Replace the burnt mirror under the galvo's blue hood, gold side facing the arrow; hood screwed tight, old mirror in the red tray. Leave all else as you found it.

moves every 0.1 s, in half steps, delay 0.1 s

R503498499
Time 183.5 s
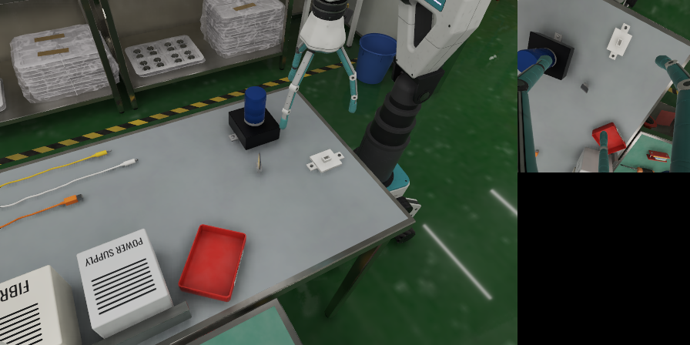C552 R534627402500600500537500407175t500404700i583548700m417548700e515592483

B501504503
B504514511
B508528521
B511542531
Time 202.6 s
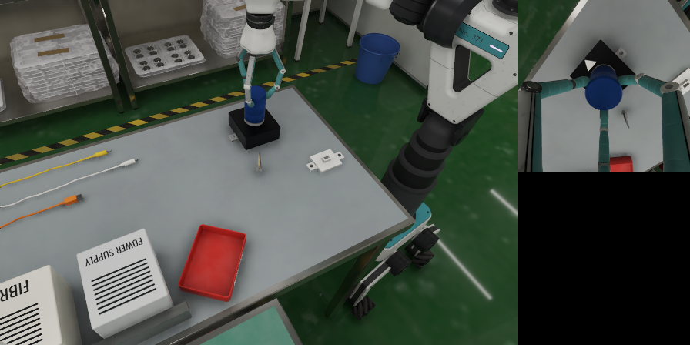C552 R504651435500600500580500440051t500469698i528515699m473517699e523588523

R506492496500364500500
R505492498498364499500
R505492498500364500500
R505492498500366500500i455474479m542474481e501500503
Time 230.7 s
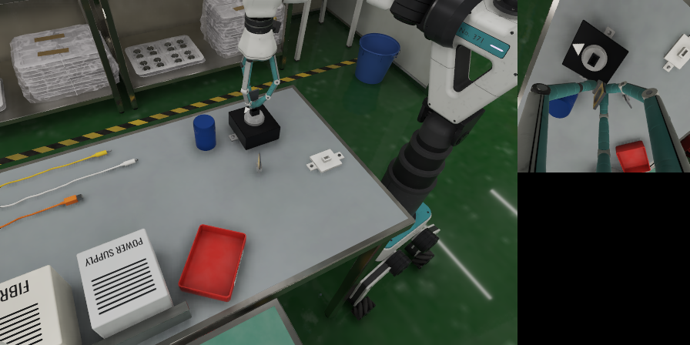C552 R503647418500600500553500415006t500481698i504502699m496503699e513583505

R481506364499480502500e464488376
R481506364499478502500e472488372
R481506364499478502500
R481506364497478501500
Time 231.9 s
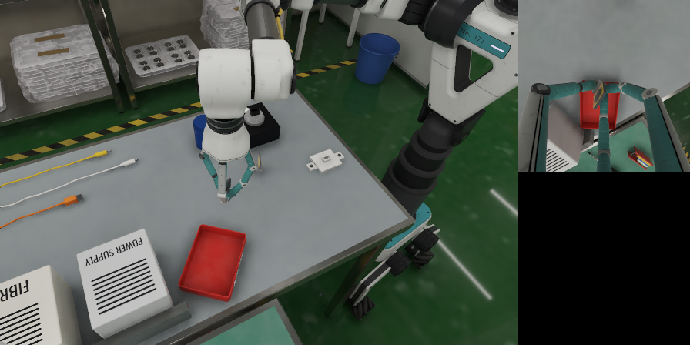C552 R491651348501600500582500442006t500481698i504502699m496503699e513583434

R485546389499484502500
R489570416499486502500e562542394
R492578449499490504500
R496570475499494504500
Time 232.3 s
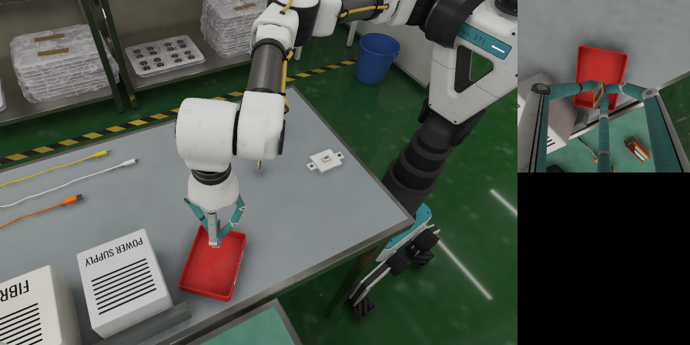C552 R488660330501600501587499450006t500481698i504502699m496503699e524589414

R499548491
R503524499497498501500
hold
hold
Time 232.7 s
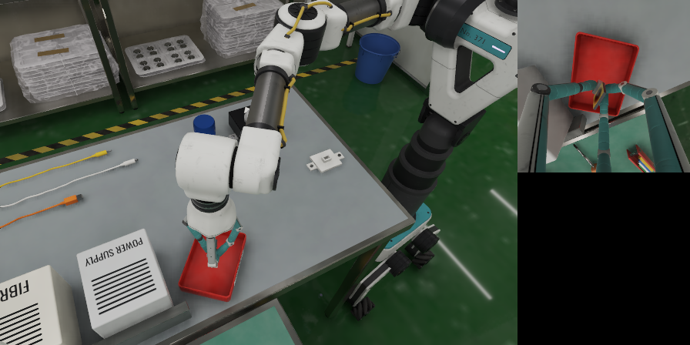C552 R487668328500600500588500452006t500481698i504502699m496503699e524593413

R504498499499500502500
hold
hold
R501510503499500497500
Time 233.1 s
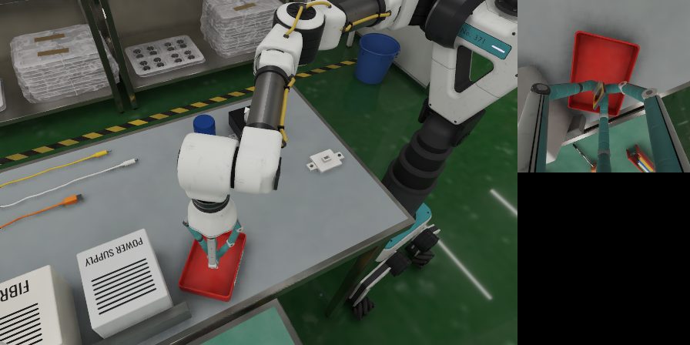C552 R487668327500600500588500452006t500481698i504502699m496503699e524593413

R499524502496500492500
R499538504495500490500
R499542504495500490500
R501536503
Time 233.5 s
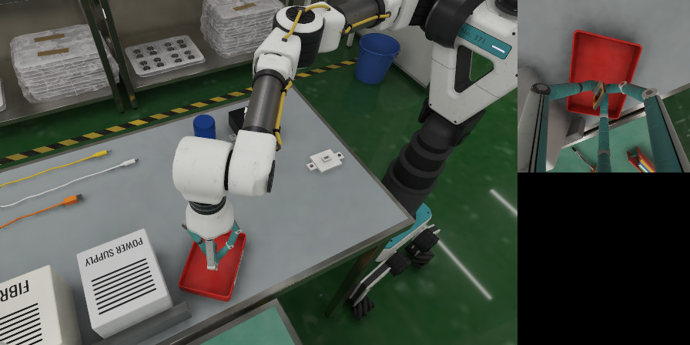C552 R487673328504600498588496452006t500481698i504502699m496503699e524597413

R501526503
R504514501
hold
hold
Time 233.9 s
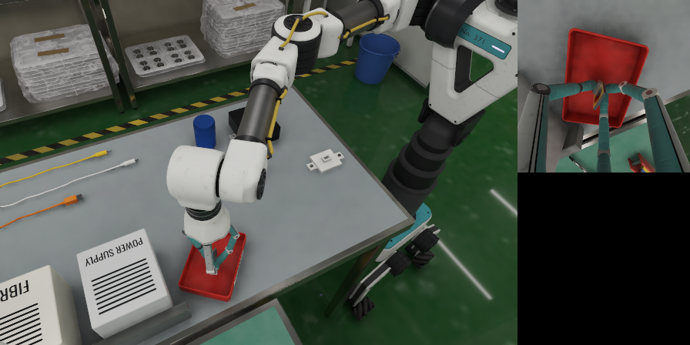C552 R487678328506600497588493452006t500481698i504503699m496503699e524599413

hold
hold
hold
R505500504
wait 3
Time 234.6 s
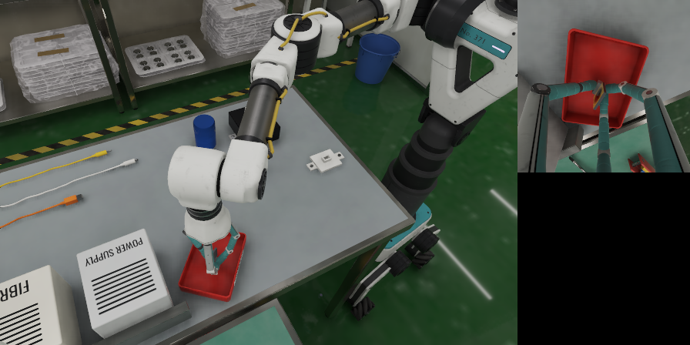C552 R487678328506600497588494452006t500481698i504503699m496503699e524599414

hold
Rt500492500i506503501m494503501
Rt500493500
Rt500493500
hold
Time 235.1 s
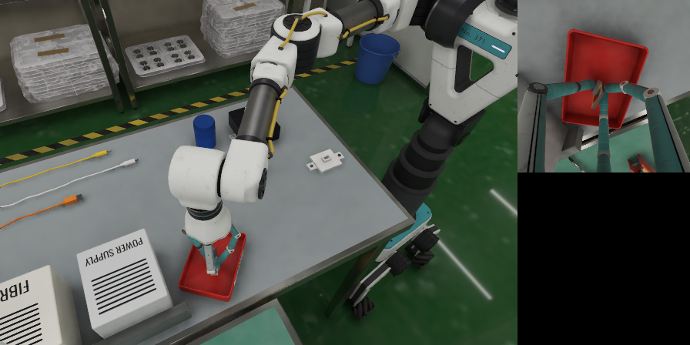C552 R487678328506600497588493452017t500475698i508505699m492505699e524599414

Rt500499501
hold
hold
hold
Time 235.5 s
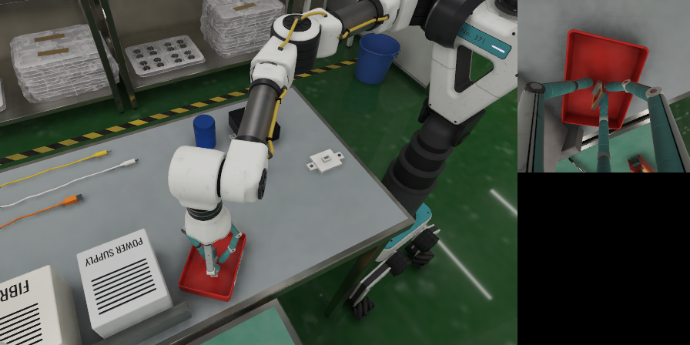C552 R487678328506600497588493452020t500473699i509506700m491505700e524599414

hold
R502476501
R504452501
R504418501e504456495
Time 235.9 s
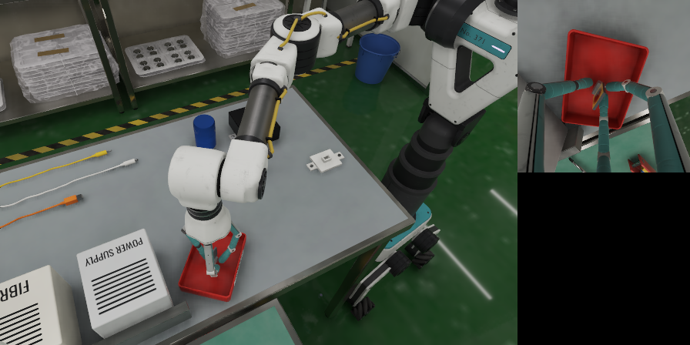C552 R487676328506600497588493452020t500473699i509506700m491505700e523598414

R505396504e502444501
R511386523500494500500e485438525
R520392547500488500500
R529424582502480501500
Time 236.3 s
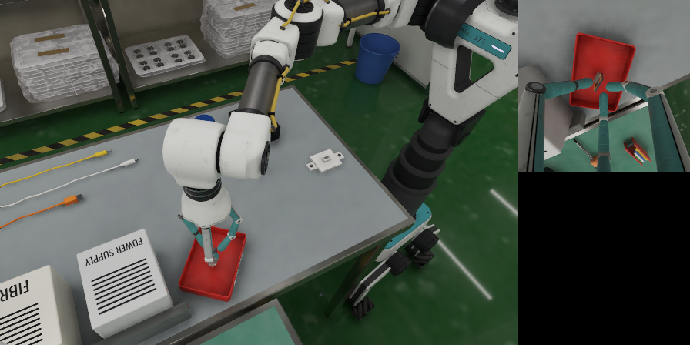C552 R488660330505600497588494454020t500473699i509506700m490505700e520587419

R536460610501476503500
R543488627501472503500
R546500632502470501500e452500640
R548502633502468501500e464498636
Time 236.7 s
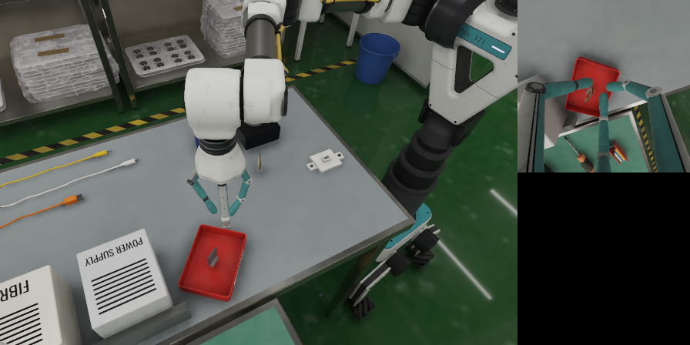C552 R493653348504600498594496467020t500473699i509506700m490505700e510585443

R548502633504466501500e475498629
R548502633503466503500e482504631
R548502633503466503500e490506628
R548504633502470501500e498510630
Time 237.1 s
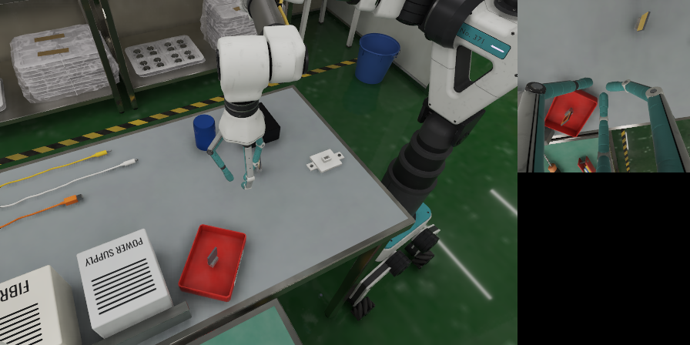C552 R501653371502600499599498486020t500473699i509506700m490505700e506584466

R544506629502472501500e505508627
R541522615502474501500
R535538596502478501500
R525550563502484501500
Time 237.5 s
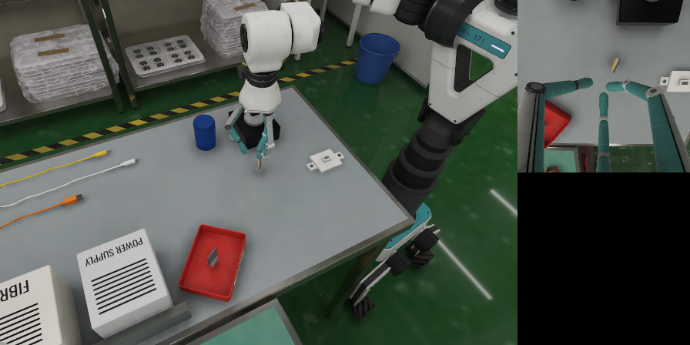C552 R508656393500600499600500503020t500473699i509506700m490505700e508587487

R514548534
R509532511502496501500
hold
hold
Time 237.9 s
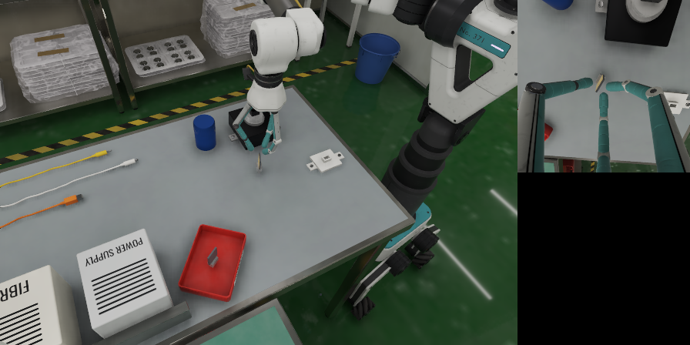C552 R510663399500600500600500508020t500473699i509506700m490505700e508590491

R503498499
hold
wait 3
R501496498
hold
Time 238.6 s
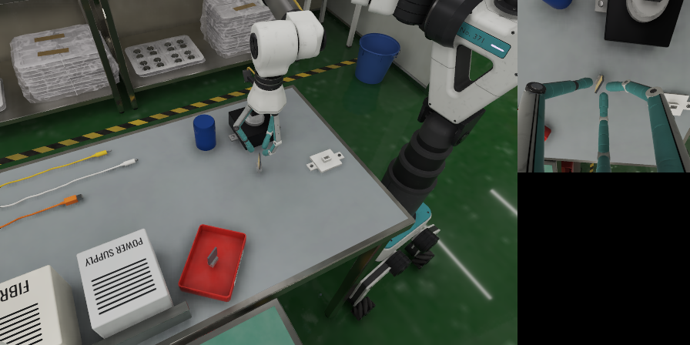C552 R510664399500600500600500508020t500473699i509506700m490505700e508590490

hold
hold
R508510494
R514522490
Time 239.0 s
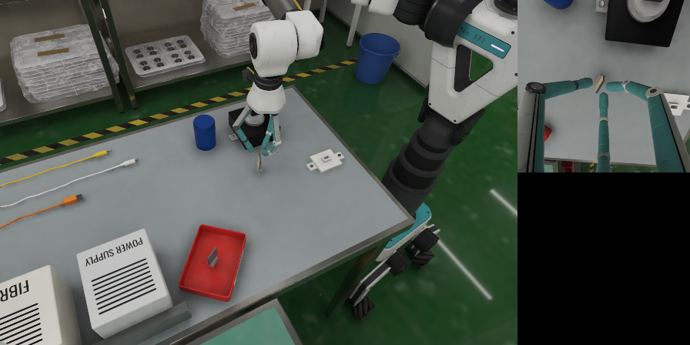C552 R510664399500600500600500508020t500473699i509506700m490505700e508590490

R514538490
R511546493500498500500
R507552498
R504552499
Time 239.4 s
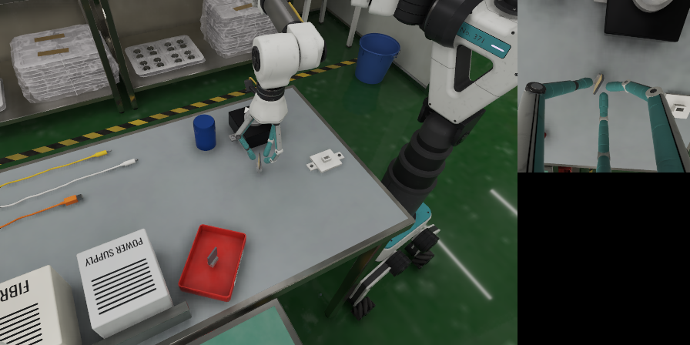C552 R512671397500600500600500509020t500473699i509506700m490505700e508594488

R502546501
R503538499e501514504
R502524501
hold
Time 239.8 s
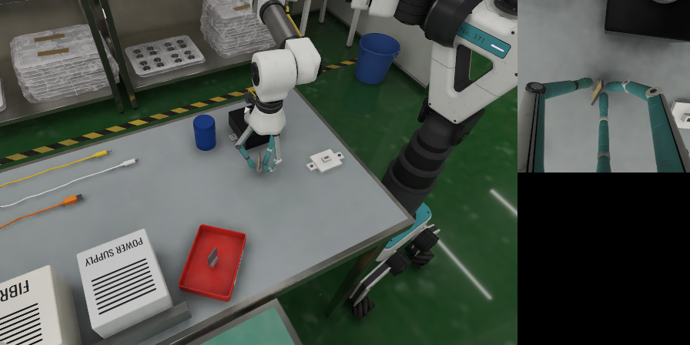C552 R511679397500600500600500509020t500473699i509506700m490505700e508596488

hold
hold
Rt500501501i497498500m503498500
Rt500504501i495497500m505497500
Rt500504500
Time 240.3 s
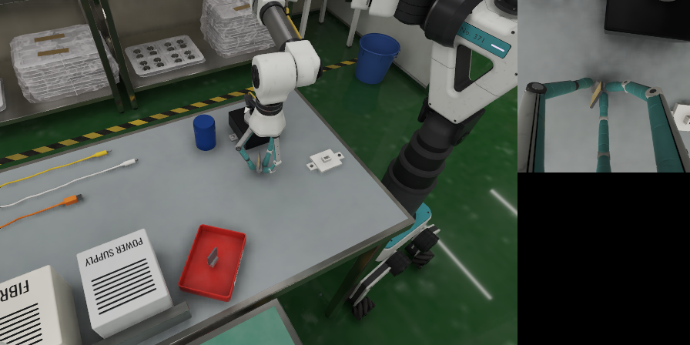C552 R511679397500600500600500509015t500475700i507504700m493504700e508597488

R503494499t500506500i495497500m505497500
R503480499t500506500
R503460499500504500500t500501500i497499499m503499499
R503430499500516500500t500507497i489494494m511494494
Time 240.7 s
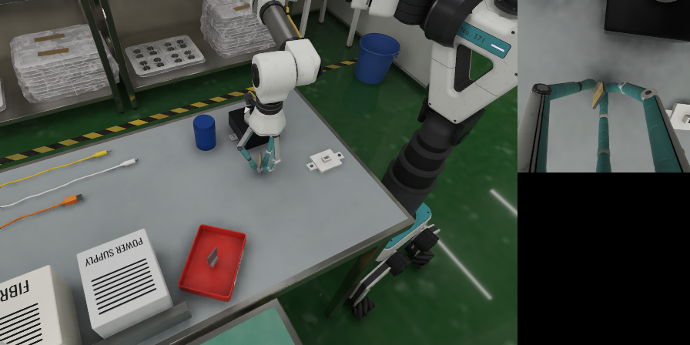C552 R511677397500600500600500509010t500479700i505503701m495503701e508596488

R502404501500532500500t500515494i480488489m520488489
R500384513500554500500t500519493i475486487m525486487e506450519
R498378531500572500500e511448536
R492396561500584500500e519458562
